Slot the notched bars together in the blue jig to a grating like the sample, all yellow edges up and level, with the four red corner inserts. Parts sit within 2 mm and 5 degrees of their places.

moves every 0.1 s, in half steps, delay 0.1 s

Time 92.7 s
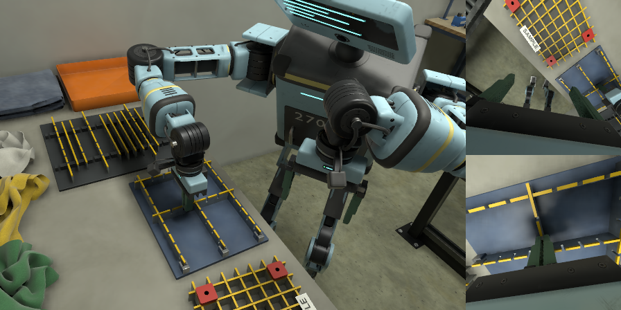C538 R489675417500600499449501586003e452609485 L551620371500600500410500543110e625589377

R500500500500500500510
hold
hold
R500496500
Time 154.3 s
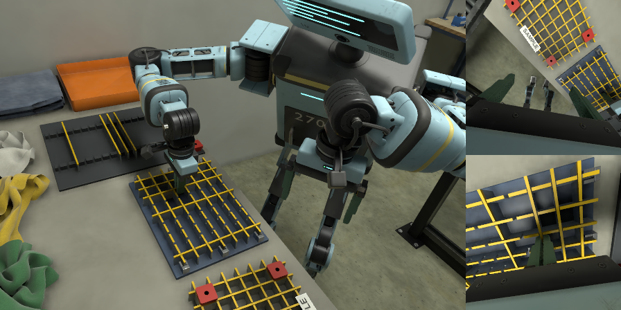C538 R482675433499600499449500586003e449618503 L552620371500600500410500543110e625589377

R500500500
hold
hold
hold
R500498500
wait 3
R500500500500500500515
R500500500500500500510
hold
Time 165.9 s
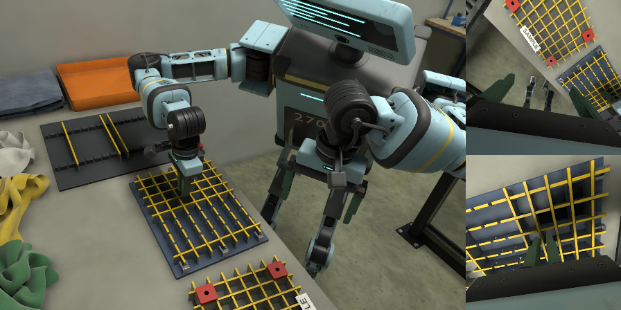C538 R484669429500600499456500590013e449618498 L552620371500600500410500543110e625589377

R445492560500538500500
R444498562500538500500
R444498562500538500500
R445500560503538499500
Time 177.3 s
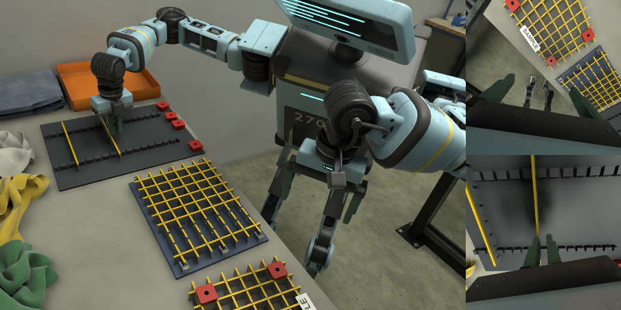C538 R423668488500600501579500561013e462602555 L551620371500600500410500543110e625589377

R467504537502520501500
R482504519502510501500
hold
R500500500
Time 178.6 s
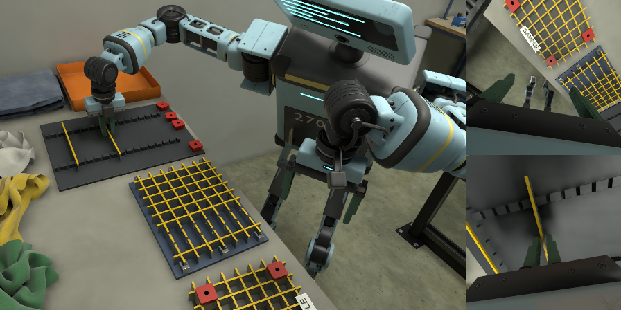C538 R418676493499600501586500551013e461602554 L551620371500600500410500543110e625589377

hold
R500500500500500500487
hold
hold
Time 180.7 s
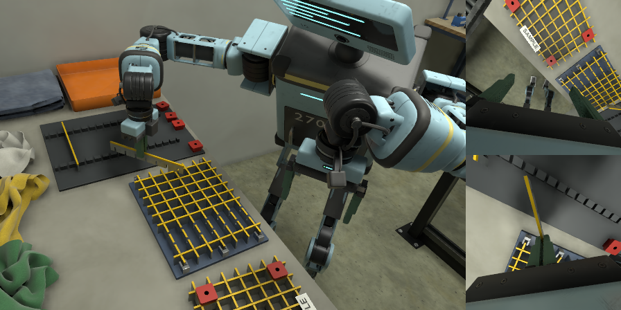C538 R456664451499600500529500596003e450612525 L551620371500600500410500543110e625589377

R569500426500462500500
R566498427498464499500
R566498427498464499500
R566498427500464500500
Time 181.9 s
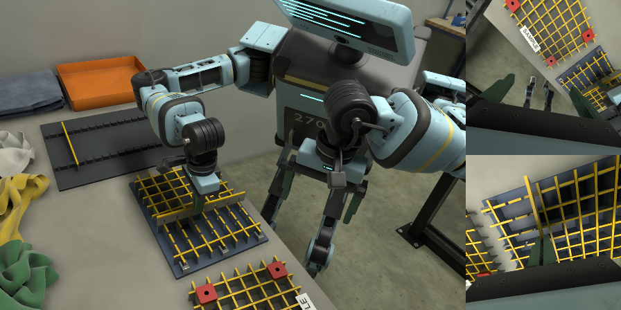C538 R498665405499600500451500587003e459621470 L552620371500600500410500543110e625589377

hold
R500500500500500500500
hold
hold
R502506501
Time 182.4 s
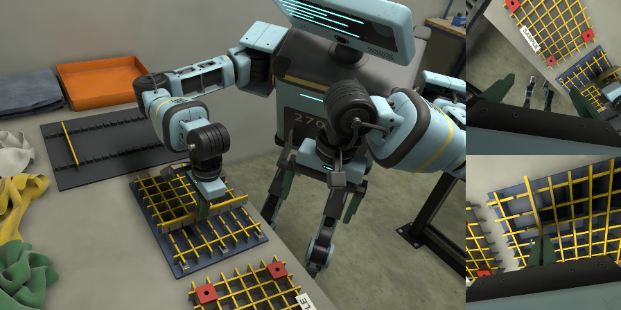C538 R499666404499600499449501586003e459622469 L551620371500600500410500543110e625589377

R502516501
R502524501
R500528500
R500528500
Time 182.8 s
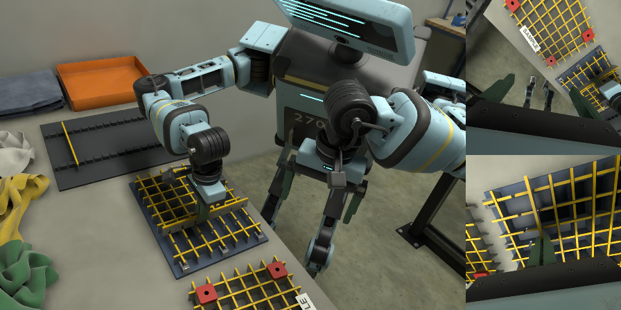C538 R499670404499600499449500586003e460624470 L551620371500600500410500543110e625589377

R500524500
R500520500
R500514500
R500506500
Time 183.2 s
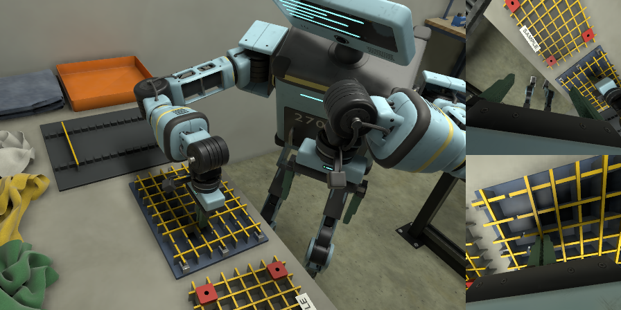C538 R499675404499600499450501586003e460626470 L551620371500600500410500543110e625589377

hold
hold
R500500500
hold
hold
hold
R500498500
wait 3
R500500500500500500514
R500500500500500500510
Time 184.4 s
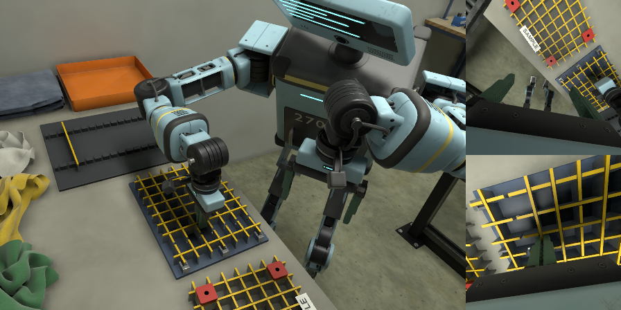C538 R499675404499600499449501586003e460626470 L551620371500600500410500543110e625589377

hold
hold
R500496500
R499478502
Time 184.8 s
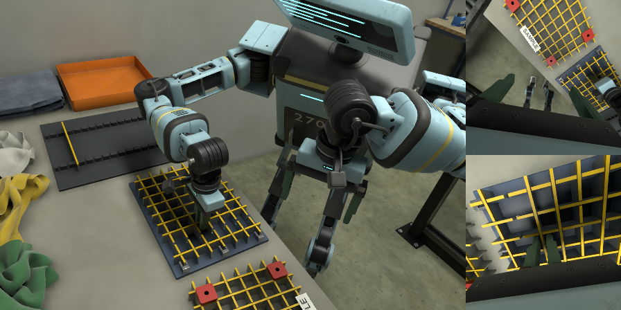C538 R499675404499600499449501586013e460626470 L551620371500600500410500543110e625589377

R493460506502504501500
R462464526502516501500
R431478546500530500500
R415490560500536500500
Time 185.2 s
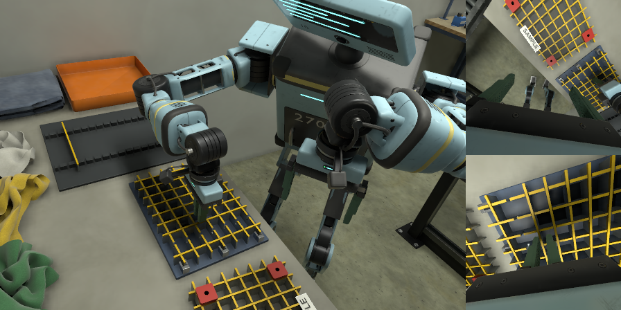C538 R494668407499600500457500590013e456623477 L552620371500600500410499543110e625589377

R415496562501536498500
R413500561501536498500
R415500560500534500500e479482584
R413500561500536500500
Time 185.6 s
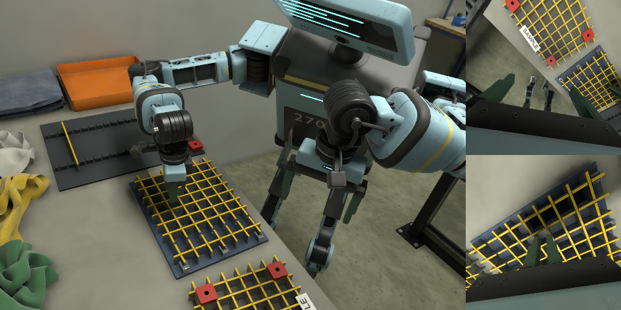C538 R475667421500600500483500599013e450620496 L551620371500600500410500543110e625589377

R413500561500536500500
R413500561502536501500
R413500559502534501500
R413500561500536500500
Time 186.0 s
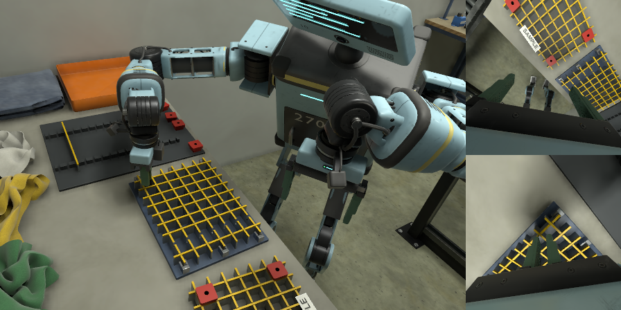C538 R456667434499600500511500599013e448617513 L551620371500600500410500543110e625589377

R415500562500536500500
R413498561499536502500
R413500561499536502500
R413500559500536500500
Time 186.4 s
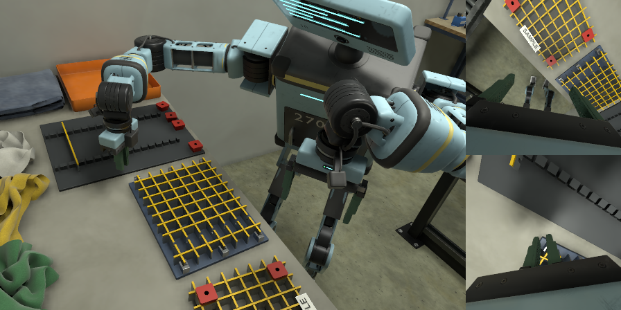C538 R436667448499600500537500593013e450614525 L551620371500600500410500543110e625589377

R413500559500536500500
R413500559502536501500
R413500561502536501500
R415500562500534500500
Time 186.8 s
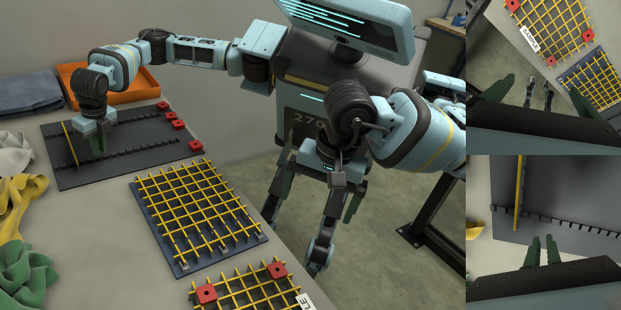C538 R417667461500600501562499579013e451612531 L551620371500600500410500543110e625589377

R415500562499534502500
R417502556499534502500
R422504554499534502500
R439504541502526501500
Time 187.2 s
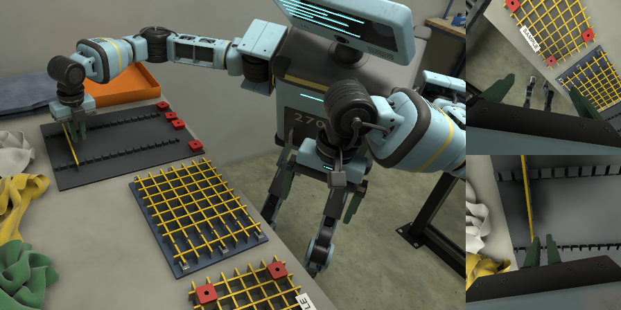C538 R399668474500600501580500560013e451612531 L551620371500600500410500543110e625589377

R459504529502516501500
R481504512499508502500
hold
R500500500
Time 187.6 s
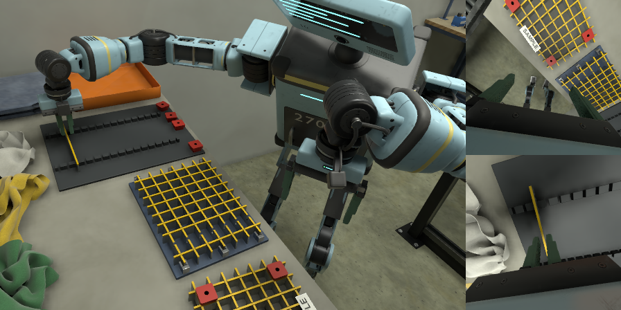C538 R391669479499600501586500551013e450613529 L551620371500600500410500543110e625589377

hold
R501502498
R503516493502500501500
R504530489
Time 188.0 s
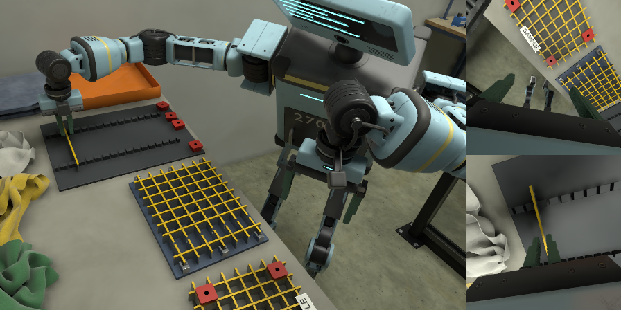C538 R391670479499600501586500551013e450613529 L551620371500600500410500543110e625589377

R504532491
R501526496
R500516500
hold
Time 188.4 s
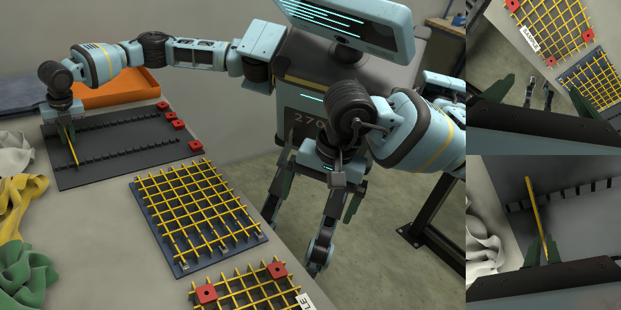C538 R392676478499600502586500551013e450615528 L551620371500600500410500543110e625589377

R500502500
R500500500500500500487
hold
R500500500
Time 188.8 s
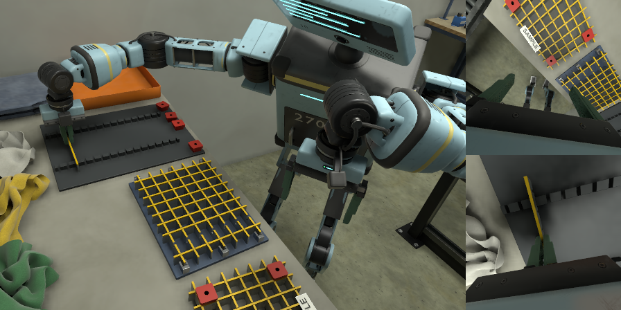C538 R392676478499600502586500551004e450615528 L551620371500600500410500543110e625589377

hold
R500496500
R500474500
R505450498500498500500
R526446482500490500500
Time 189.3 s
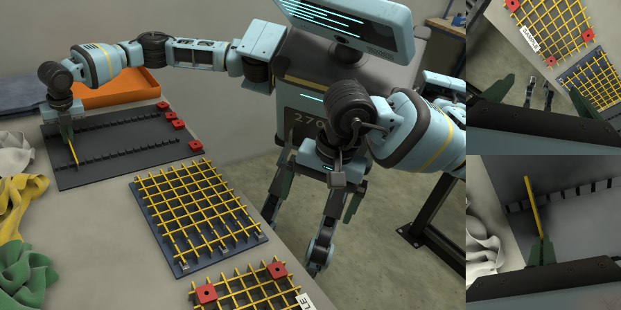C538 R392672478499600502586500551003e450614528 L551620371500600500410500543110e625589377

R550454463500480500500
R569472449500472500500
R580488441501468498500
R585498438501466498500
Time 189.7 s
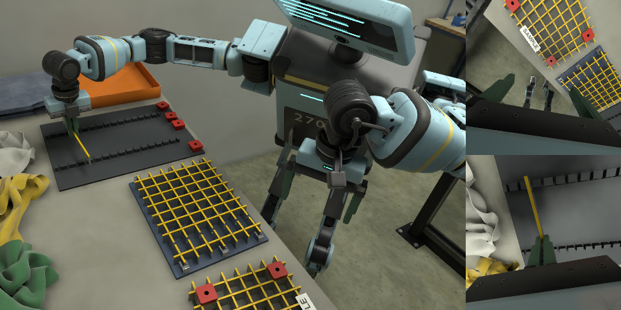C538 R404664469498600502577500564003e451612530 L551620371500600500410500543110e625589377

R586500436499464497500
R585500438498466499500
R586500436500466500500
R586498436501466498500e494508466
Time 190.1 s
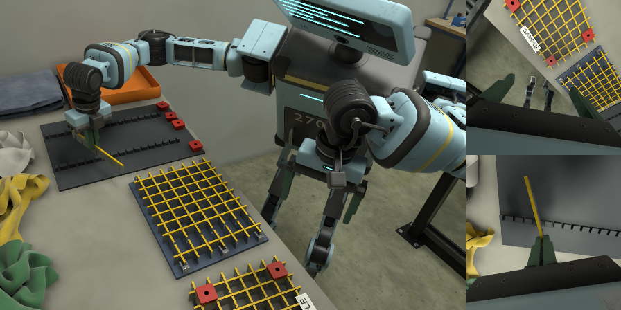C538 R422664456498600501557500582003e450614526 L551620371500600500410500543110e625589377

R584498438501466498500
R584498438500466500500
R586500436500466500500
R585498438500466500500
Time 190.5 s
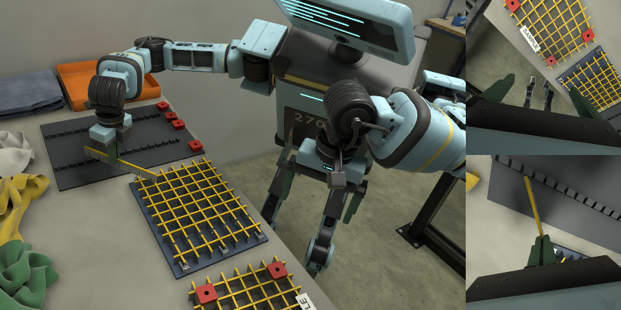C538 R441664442498600501534500594003e449617516 L551620371500600500410500543110e625589377

R585500438498466499500
R585500438499466497500
R585498438501466498500e506512427
R584498438500466500500e510510423
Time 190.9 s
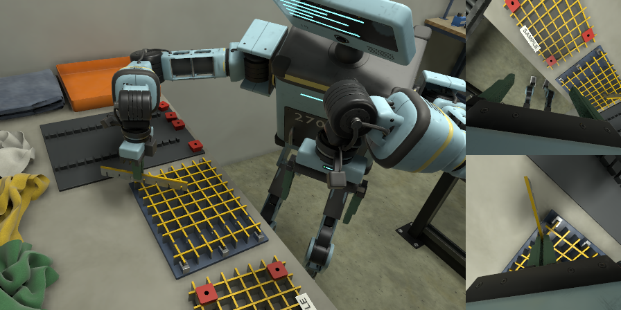C538 R460664428499600500508500600003e449622501 L551620371500600500410500543110e625589377

R586498436500466500500e515512420
R585500438500466500500e521512418
R584498438498466499500
R585500438500466500500
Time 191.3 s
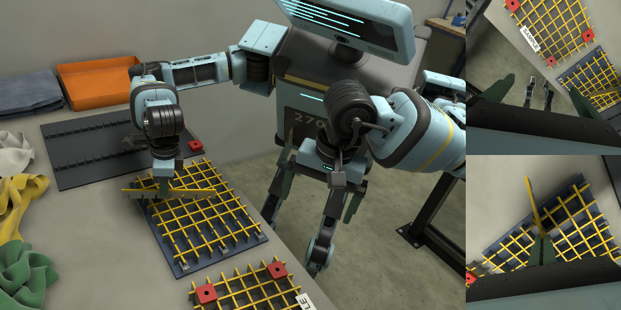C538 R478664414498600500482500598003e454624483 L551620371500600500410500543110e625589377

R585500438500466500500
R583500440500466500500
R574502445498470499500e537490431
R559504458498478499500e526478450
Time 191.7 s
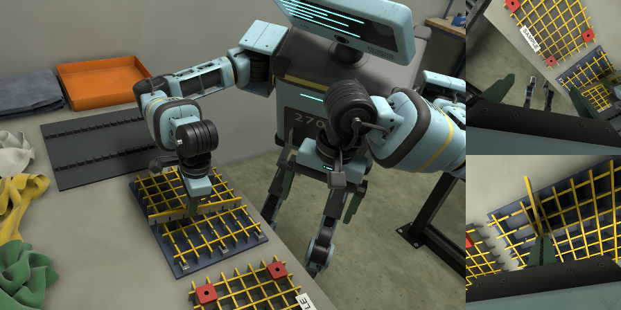C538 R497665401498600500458499591003e462625466 L551620371500600500410500543110e625589377

R537508476500486500500e518488468
R517506489501492498500e509496486
hold
hold
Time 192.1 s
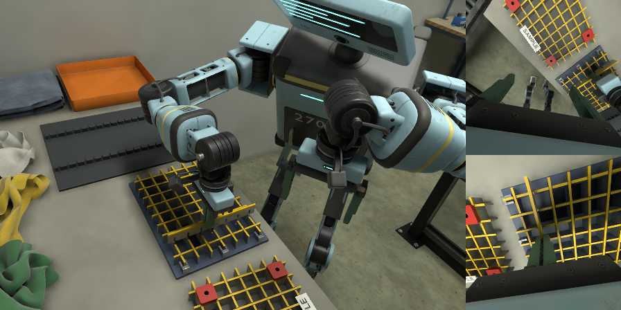C538 R504666396499600499449500586003e465623462 L551620371500600500410500543110e625589377

hold
R500508500
R501516503501500498500
R501524503
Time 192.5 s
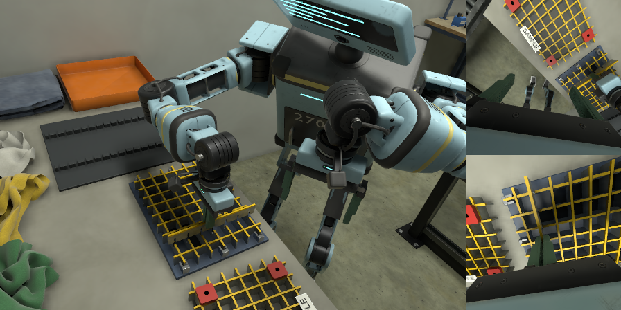C538 R504667396499600499449500586003e464624462 L551620371500600500410500543110e625589377

R500528500
R500530500
R500524500
R500518500
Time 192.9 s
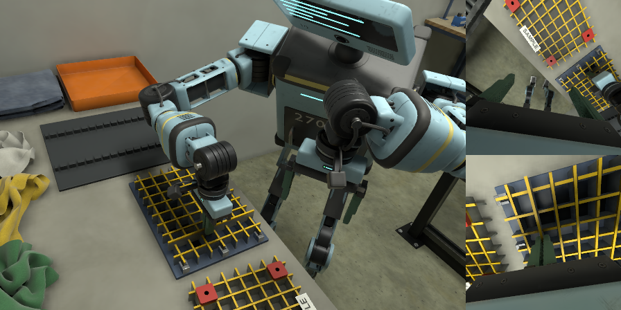C538 R504673396500600500449500586003e465627463 L551620371500600500410500543110e625589377

R500514500
hold
hold
hold
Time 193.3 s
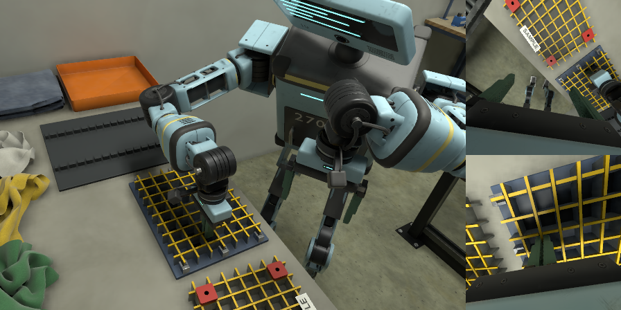C538 R503675396499600499449500586003e465627463 L551620371500600500410500543110e625589377

R500500500500500500500
hold
hold
hold
R500498500
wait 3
R500500500500500500515
R500500500500500500510
hold
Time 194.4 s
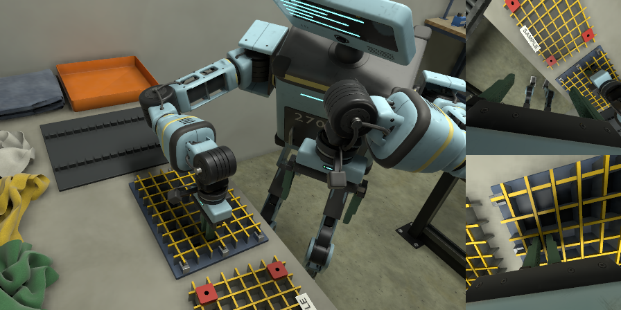C538 R503675396499600499449500586018e465627463 L551620371500600500410500543110e625589377

hold
R500494500
R502474501
R498452510
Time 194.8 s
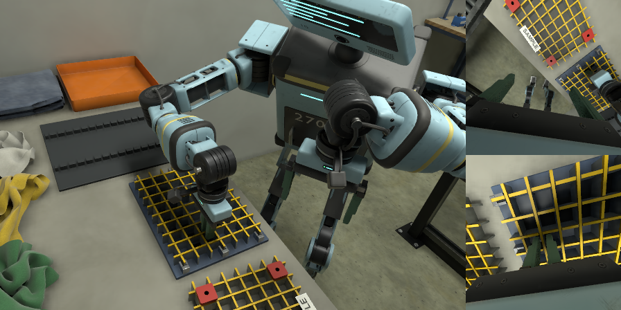C538 R503673396499600499449500586013e465626463 L551620371500600500410500543110e625589377

R482448540
R466456573500500500539
R456472592
R453488600501498498500
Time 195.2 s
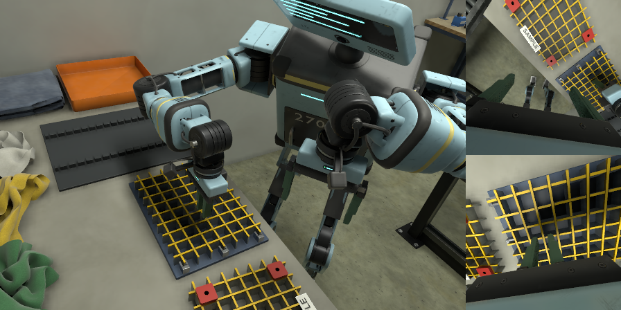C538 R497663410499600498449501586033e457623475 L551620371500600500410500543110e625589377

R453498600
R453500600
R453502600502498501500
R453502602
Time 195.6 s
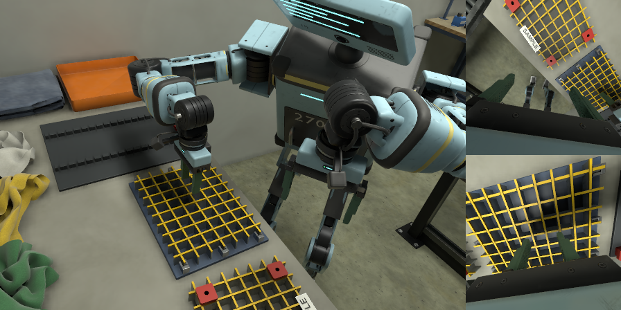C538 R487663432499600499448501585052e450621499 L551620371500600500410500543110e625589377

R455500601
R453500600
R453502600500498500500
R454502598
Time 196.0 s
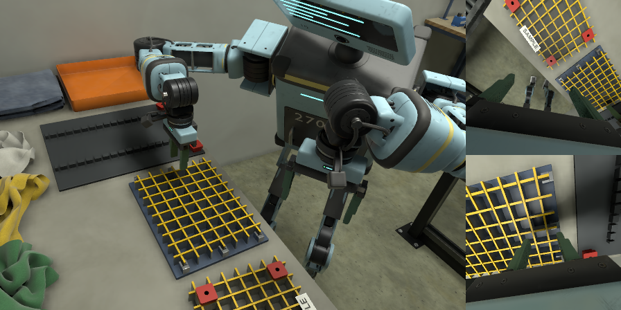C538 R477663454499600499447501585052e450613527 L551620371500600500410500543110e625589377

R454502598
R460502589
R471508564e535470576
R481512540e524486543
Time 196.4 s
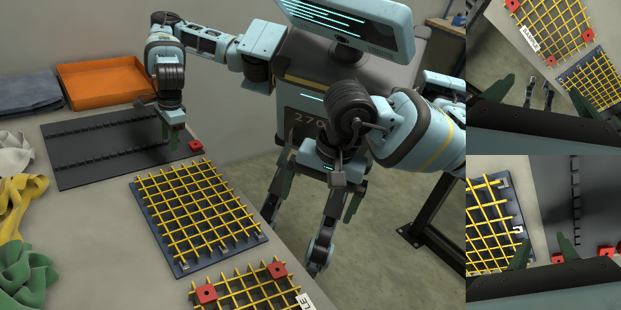C538 R469664473499600499447501585052e458603550 L552620371500600500410500543110e625589377

R490508515
R498502506502498501500
hold
R500500500
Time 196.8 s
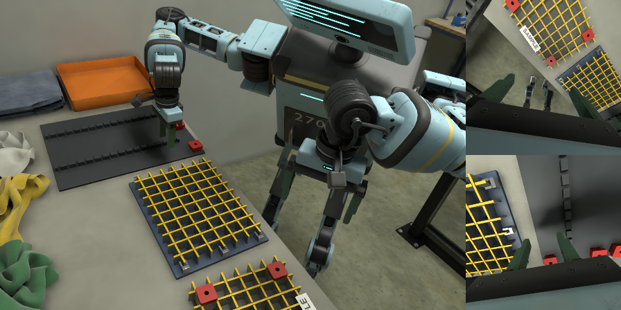C538 R468665475499600499446500584052e460602552 L551620371500600500410500543110e625589377

B499501500
B492506500
B480514500
B469521500
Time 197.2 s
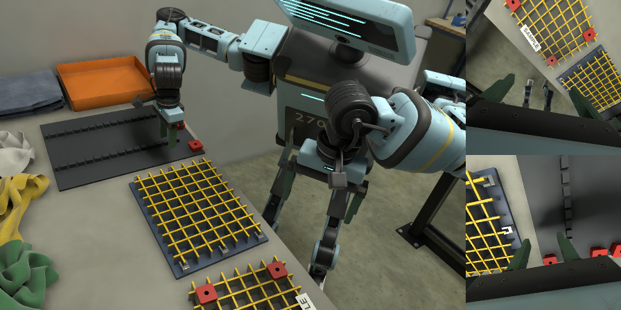C538 R471666476499600499446500584052e464602554 L554621372500600500410500543110e629589379

B463526500
B464526500
B470521500
B482512500
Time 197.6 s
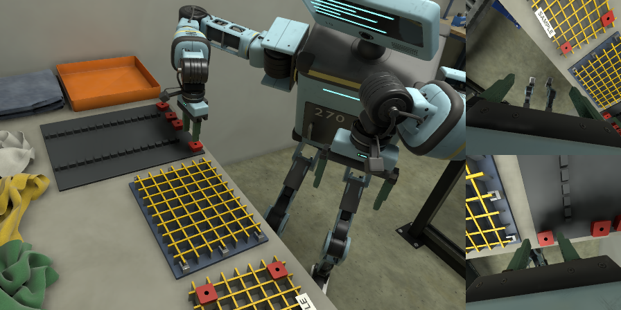C538 R488664486499600499446500584052e480602563 L573620383499600500410499543110e645589388

hold
hold
hold
hold
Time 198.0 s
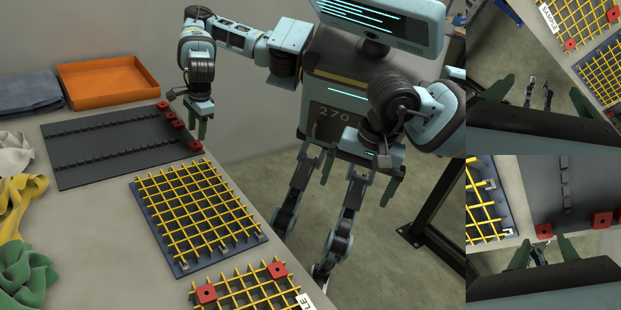C538 R488665487499600499446500584052e481602564 L572620383500600500410500543110e647589389

hold
hold
hold
R500514500
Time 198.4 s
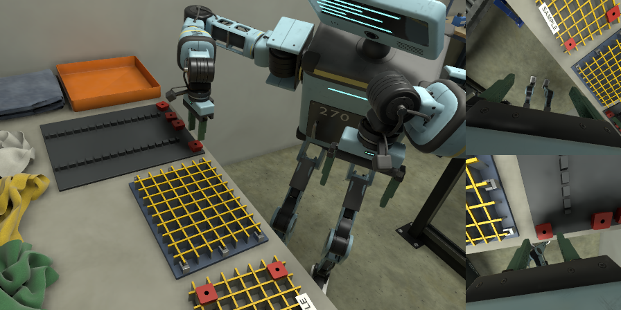C538 R489665487499600499446500584052e481602564 L573620383500600500410500543110e647589389

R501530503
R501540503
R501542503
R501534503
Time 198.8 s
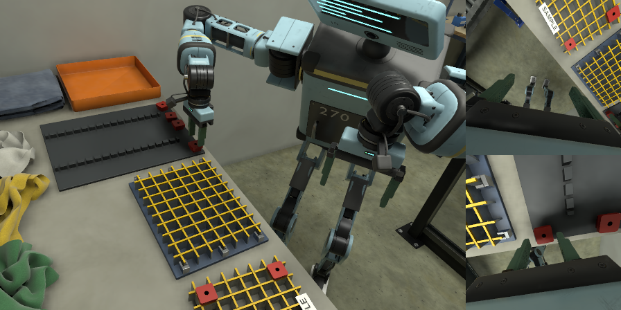C538 R489673488499600499446500584052e481602563 L573620383500600500410500543110e647589389

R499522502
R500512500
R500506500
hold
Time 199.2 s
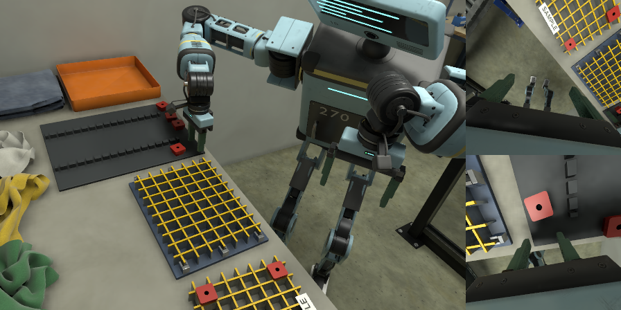C538 R489676488499600499446500584052e481603563 L573620383500600500410500543110e647589389

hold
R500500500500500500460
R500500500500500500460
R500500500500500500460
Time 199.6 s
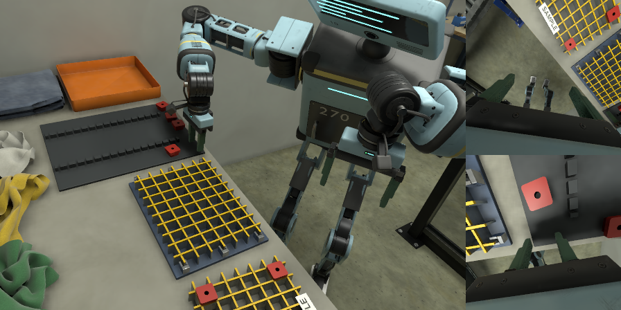C538 R489676488499600499446500584032e481603563 L573620383500600500410500543110e647589389

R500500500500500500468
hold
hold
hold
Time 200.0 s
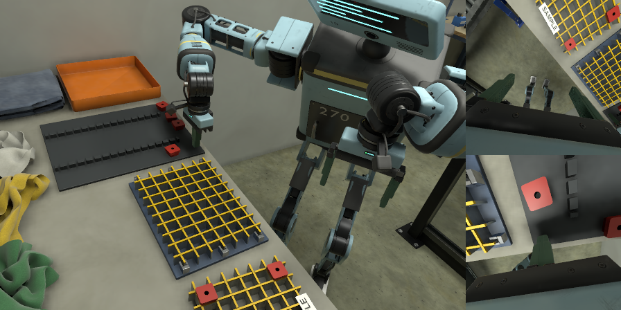C538 R489676488499600499446500584000e481603563 L573620383500600500410500543110e647589389

hold
R500480500
R495460496500498500540
R473454486500494500540
R448462474500490500540
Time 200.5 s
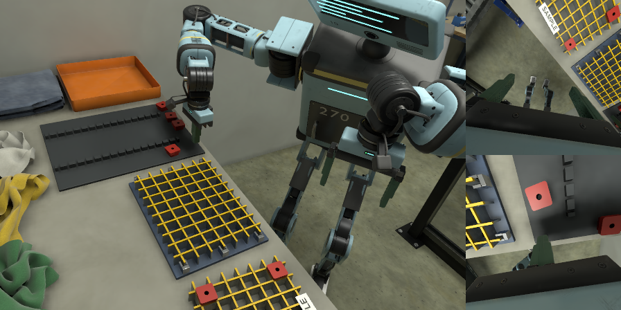C538 R487669487499600499444500583012e481602563 L573620383500600500410500543110e647589389

R434480466500488500540
R436496467500490500500
R451504473500492500500
R468506483
